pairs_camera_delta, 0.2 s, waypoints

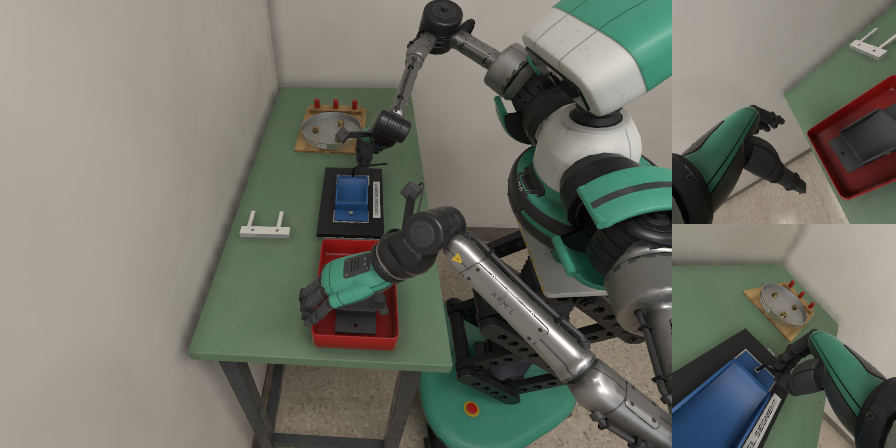R 75 -158 1036, -4 64 77, -20 -76 62, 0, tips 15 38 124, 24 53 125, 5 54 125, -10 43 56, -22 42 51. L 17 129 616, 1 71 70, 100 5 -7, 96, tips 15 10 124, 21 -102 125, 4 -104 125, -12 -104 121, -28 -102 104. Base. Camera 695, -2 -71 -71

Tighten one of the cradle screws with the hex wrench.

R: position x=+0 y=-4 z=-5 rotation rx=+0.0 ry=-0.3 rz=-0.4 thumb thumb_x=+2 thumb_y=+16 thumb_z=-6 index index_x=-2 index_y=-9 index_z=-4 middle middle_x=+0 middle_y=-8 middle_z=-4 ring ring_x=+0 ring_y=+0 ring_z=+0 little little_x=+0 little_y=+0 little_z=+1 | L: position x=+0 y=+0 z=+0 thumb thumb_x=+0 thumb_y=+1 thumb_z=+0 index index_x=+0 index_y=-1 index_z=+0 middle middle_x=+0 middle_y=+1 middle_z=+0 ring ring_x=+0 ring_y=+0 ring_z=+0 little little_x=+0 little_y=-2 little_z=+0 | base forward=+0 left=+0 turn_left=+0.0
